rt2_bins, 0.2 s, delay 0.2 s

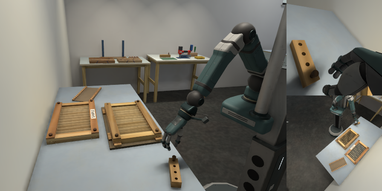R 89 567 87, 0 0 -100, 7 100 0, 27, tips 15 26 124, 23 68 125, 6 68 126. Base. Camera -440 1083 617, 78 -51 -37, -53 -85 5

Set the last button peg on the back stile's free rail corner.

0 125 129 128 129 128 130 185 128 128 128 128 128 128 128 128 128 128 128 128
